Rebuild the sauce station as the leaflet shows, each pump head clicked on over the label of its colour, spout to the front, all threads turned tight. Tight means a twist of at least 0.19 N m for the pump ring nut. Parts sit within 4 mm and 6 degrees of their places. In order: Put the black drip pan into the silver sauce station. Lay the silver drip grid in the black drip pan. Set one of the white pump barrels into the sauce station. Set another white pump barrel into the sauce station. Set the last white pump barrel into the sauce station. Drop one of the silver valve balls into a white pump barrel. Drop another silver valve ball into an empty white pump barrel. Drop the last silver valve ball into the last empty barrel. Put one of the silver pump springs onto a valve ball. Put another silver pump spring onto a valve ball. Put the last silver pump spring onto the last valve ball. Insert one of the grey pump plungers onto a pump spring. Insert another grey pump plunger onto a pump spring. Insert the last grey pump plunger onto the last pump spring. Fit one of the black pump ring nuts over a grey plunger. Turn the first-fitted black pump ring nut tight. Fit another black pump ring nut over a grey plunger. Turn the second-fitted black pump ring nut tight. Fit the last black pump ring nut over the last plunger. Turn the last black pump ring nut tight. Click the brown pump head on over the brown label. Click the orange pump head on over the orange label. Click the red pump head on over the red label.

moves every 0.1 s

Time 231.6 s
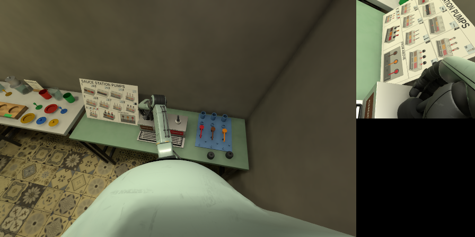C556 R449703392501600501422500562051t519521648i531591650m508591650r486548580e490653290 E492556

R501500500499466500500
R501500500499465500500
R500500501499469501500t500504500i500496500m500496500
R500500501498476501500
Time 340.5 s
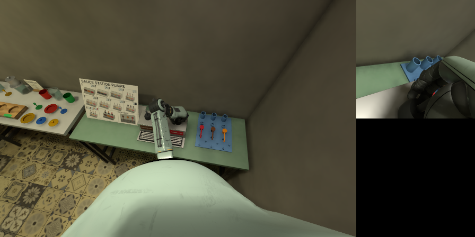C556 R500702382500600500591500542041t513526648i533585650m509587650r486550568e491657281 E492556

Rt500499500i500501500
Rt500498500i500502500m499502500
Rt502494500i499507500m500506500r500500503
Rt504493500i499510499m500507499r500499506
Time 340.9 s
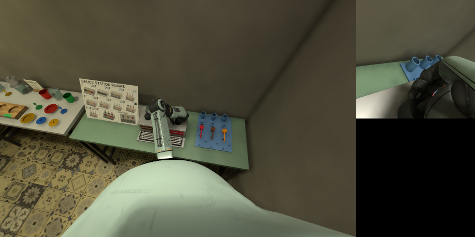C556 R500702382500600500591500541049t514522648i532589650m508591650r487550570e491657282 E492556

Rt505494501i498507500r500499507
Ri499503500m500501499r500499507
Rt503499500m500499500r500499505
Ri500499500r500499504
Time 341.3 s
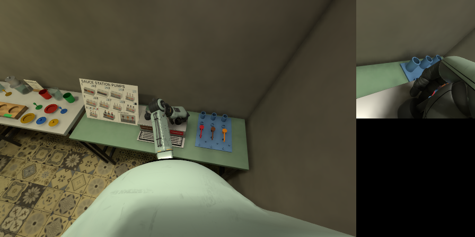C556 R500702382500600500591500541057t519518649i531594650m508594649r487548578e491657282 E492556

Rr500500502
R500499500
hold
R500498500
R500491500
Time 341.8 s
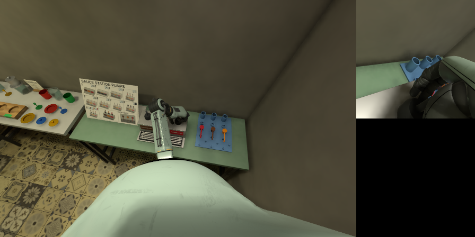C556 R500702382500600500591500541056t519518648i531594650m508593650r487548580e491657282 E492556

R500480500
R500469500500501500500
R501462500t500501500i500499500m500499500
R508466500499495500500t500504500i500496500m500496500
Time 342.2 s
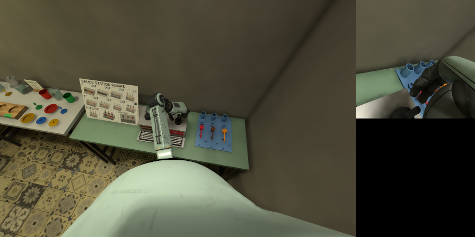C556 R500689382500600501591500541056t519518648i531594650m508593650r487549580e490656284 E492556

R517474499499487500500t500505500i500495500m500495500
R528486498499478500500i500495500
R535497498500471500500t500503500i500498500m500499500
R538506498500469500500t500501500i500499500m500499500
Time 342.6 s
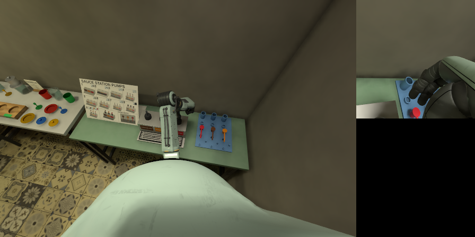C556 R511682382500600499574500567047t519523649i531588650m508589650r487549580e496659279 E492556

R538511498500470500500t500502500i500498500m500498500
R536515498501472500500t501509499i499495499m500495499r500500497
R534518498501474500500t500501500i499500500m500501500r500500501
R534522498501474500500i500502500m500502500r500500501
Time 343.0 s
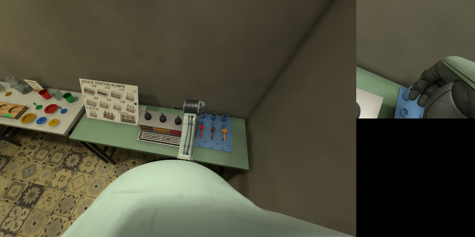C556 R527688381500600499538501592038t520528648i530585649m508585649r487549578e504661273 E492556

R534523498501475501500m500503501
R534523498500475501500
R533522498500475500500t500499500
R533522498501475500500
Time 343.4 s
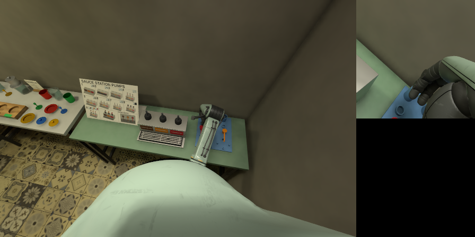C556 R540697380500600499505501600045t519525649i531588650m508589650r487549580e512660274 E492556

R533523498501475500500
R532521498500476500500
R530519499500477500500
R528518499500479500500
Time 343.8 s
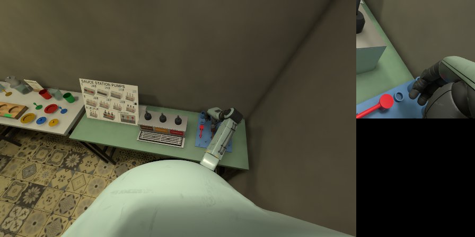C556 R556708379500600500463500593045t519524648i531588650m508589650r487549580e524654282 E492556

R523515499500483500500
R517511498500487499500
R509506499500492499500
hold
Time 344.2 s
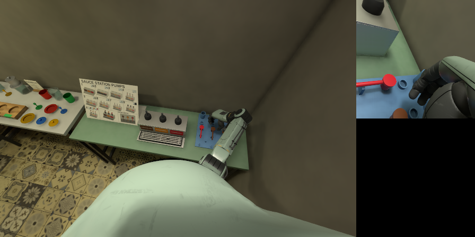C556 R563713379500600500445500583045t519524648i531588650m508589650r487549580e532648288 E492556

R500499500
hold
R500501500
R499506499
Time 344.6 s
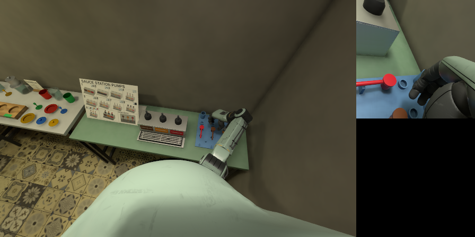C556 R564713379500600500445500583045t519524648i531588650m508589650r487549580e533648288 E492556

R497511498500499500500
R496515498501498500500
R498517499
R499515499
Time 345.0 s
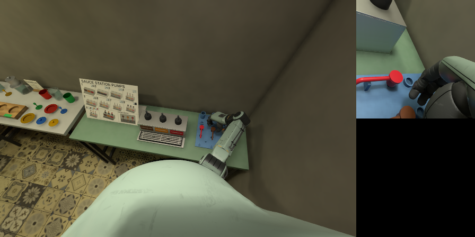C556 R563719378500600500443500582045t519524648i531588650m508589650r487549580e533648288 E492556

R500511500
R500506500500500500500
hold
hold
Rt500503500i500498500m500497500
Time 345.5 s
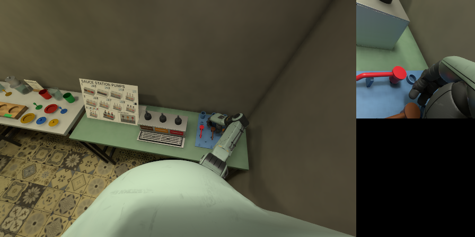C556 R563722378500600500443500582045t519524648i531588650m508589650r487549580e533648289 E492556

Rt500506500i500494500m500493500
Rt500509500i500491500m500490500
Rt500511500i500489500m500489500
Rt500510500i500489500m500494500
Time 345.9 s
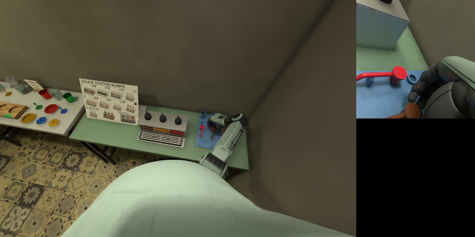C556 R563722378500600500443500582028t519533649i531580650m508579650r487549580e533648289 E492556

Rt500501500i500496500m500499500
Rt501508498i499497499m500495498r500500499
Rt502518494i498493497m499490496r500500496
R500501500t502520494i498492497m499490496
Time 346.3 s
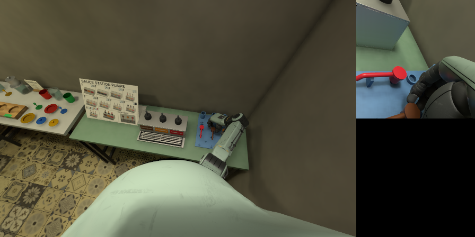C556 R563722378500600500443500582024t519534649i531578650m508577650r487549579e533648289 E492556

Rt502521494i499489497m499489496r500500496
Rm500489496r500500497
Rr500500497
Rt502522494i498489497m500489496r500500497
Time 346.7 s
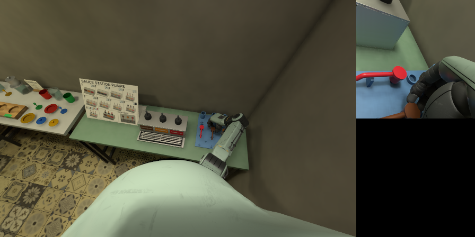C556 R563722378500600500443500582023t520535648i531577650m508576650r487549574e533648289 E492556

Rt502522493r500501497
Rt502523493i498488497m499488496r500501497
R500495500t502524492i498488496m499488495r500501497
R500484500r500501497
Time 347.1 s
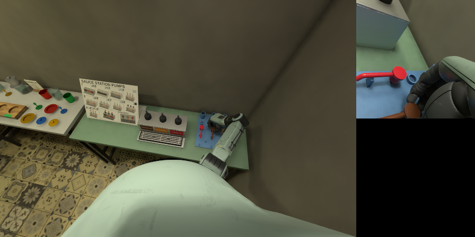C556 R563722378500600500443500582023t520535648i531577650m508576650r487550570e533648289 E492556

R498475500t502525492i498487496m500487495
R493469501t502526491m500487495r500501498
R484466502t502528490i498486495m500486494r500501499
R472465503
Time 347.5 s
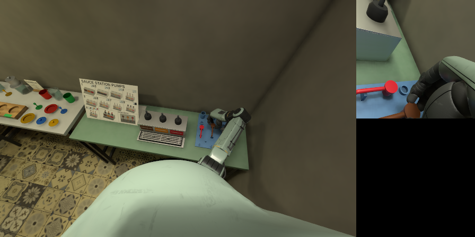C556 R559709379501600501443500582022t520535648i531577650m508576650r487551567e530650287 E492556

R463465504
R459465505
R459464505
R459464504
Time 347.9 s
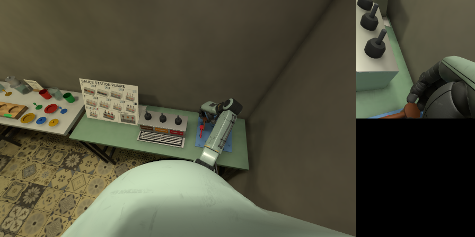C556 R544695380501600501443500582022t520535648i531577650m508576650r487551567e522653285 E492556

R458466505500500501500
R456470506
R453476506
R450481506
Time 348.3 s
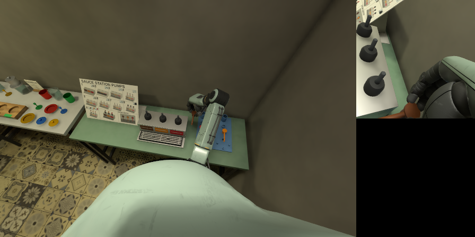C556 R525680383501600501443500582022t520535648i531577650m508576650r487551567e515654286 E492556

R448488506
R447494506
R447498506
R447501506501500501500
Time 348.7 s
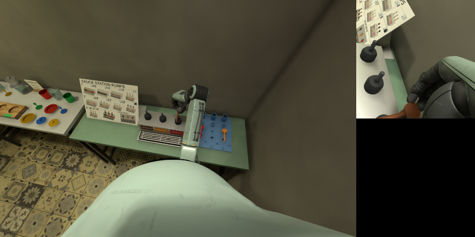C556 R499676386501600500443500582022t520535648i531577650m508576650r487551567e506655287 E492556

R446503506
R446503506
R447502505501500500500
R447502505
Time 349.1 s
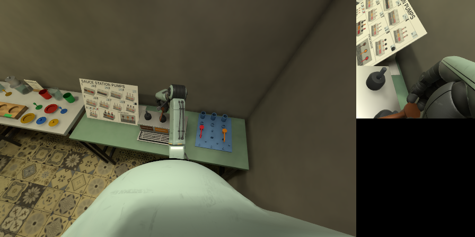C556 R476677388501600501444500583022t520535648i531577650m508576650r487551567e498655287 E492556

R448502506
R450502506
R457501505
R469501503
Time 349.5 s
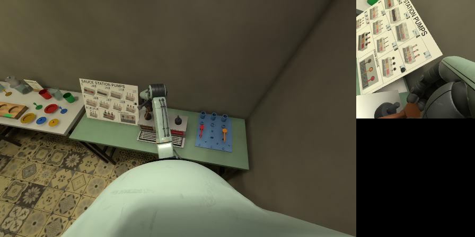C556 R456678391501600501443500582022t520535648i531577650m508576650r487551567e490654290 E492556

R482501502
R493500501
hold
hold
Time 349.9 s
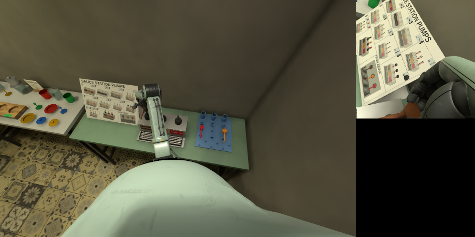C556 R449678391501600502444499583022t520535648i531577650m508576650r487551567e488653290 E492556

hold
R500501500501500500500
R500502499502500500500
R501502499502499499500
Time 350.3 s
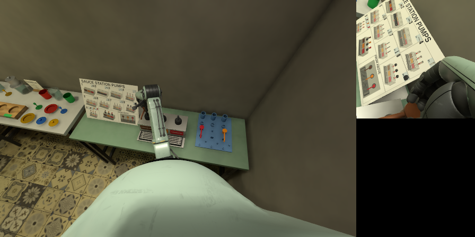C556 R449679391500600503444498582022t520535648i531577650m508576650r487551567e488654289 E492556

R501502499502499499500
R501505500
R500508500501500500500
R500510500
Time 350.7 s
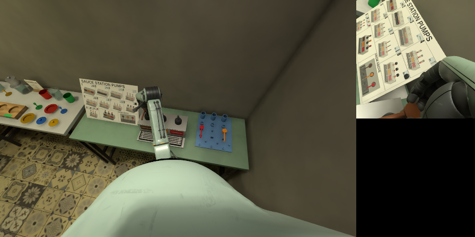C556 R450681391501600505443496582022t520535648i531577650m508576650r487551567e488654288 E492556

R500510499
R500510499
R500512500
R500514500
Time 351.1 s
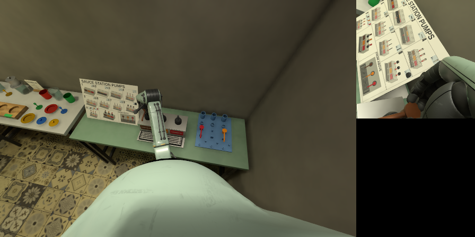C556 R449683392501600506443495582022t520535648i531577649m508576650r487551567e488655287 E492556

R501516499
R501514500
R501511499
R500506499
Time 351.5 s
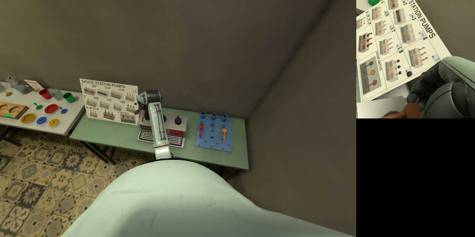C556 R449685392501600507443495582022t519535648i531577649m508576649r487551567e488655287 E492556

R500499500
R500493500
R500488500
R500487499
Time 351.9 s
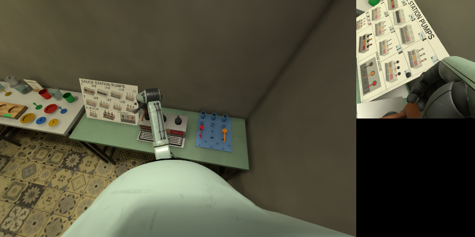C556 R450683391501600506443496582022t520535648i531577649m508576650r487551567e488655287 E492556

R500491499
R500496501
hold
hold
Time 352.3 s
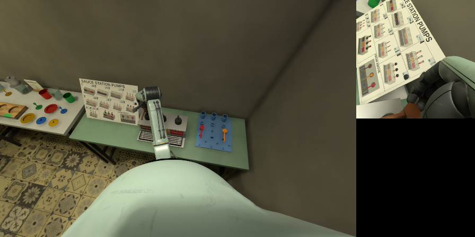C556 R450680391501600505443496582022t519535648i531577649m508576650r487551567e488654288 E492556

hold
R501503499
R501508499
R500511499
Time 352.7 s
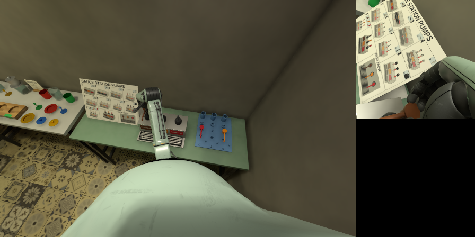C556 R450681391501600505443496582022t519535648i531577649m508576650r487551567e488655287 E492556

R500509500t502521494i498490498m499489496
Rt501507498i499496499m500496498
Rt500499500i500500499m501500500
R500499500i500500499m500501500
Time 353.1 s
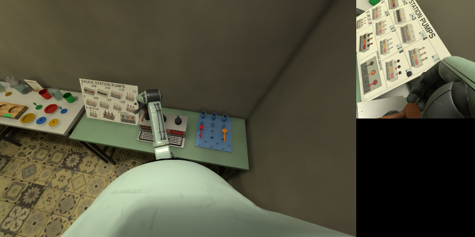C556 R450684391501600506443496582024t520534648i531577650m508576650r487551567e489655287 E492556

R500499500i500501500m500501500
R500498500t500500499m500501500
R500497500t500498499i500503500m500503499
R500488500t500494500i500508500m500509500r500499503
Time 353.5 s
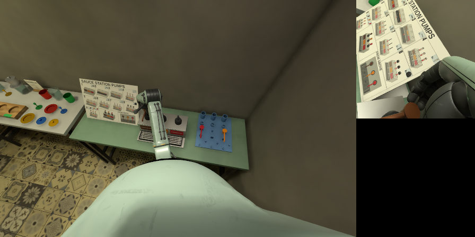C556 R450683391501600506443496582028t520532648i531579649m508578650r487551567e488655287 E492556

R503479499t500491500i500511500m500512499r500497507
R515479498t500493501i500507501m500508501r500498509
R529485497499500500500i500502500m500503500r500498507
R543494496t500499500r500500505
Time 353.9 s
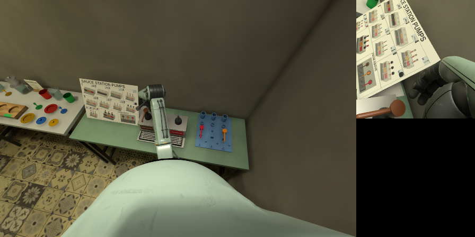C556 R456675390501600506443496582046t519523649i531589650m508589650r487549576e491654288 E492556

R551500495499500500500r500500503
R553503494499500500500t500501500r500500502
R553503493
R553503494499500500500r500500501
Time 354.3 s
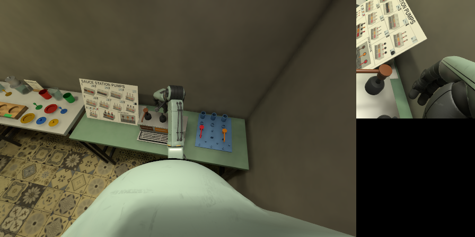C556 R479675388501600505443496582045t520524648i531588650m508589650r487548579e499656285 E492556

R553503494
R554504494
R554505494498500499500
R553506495
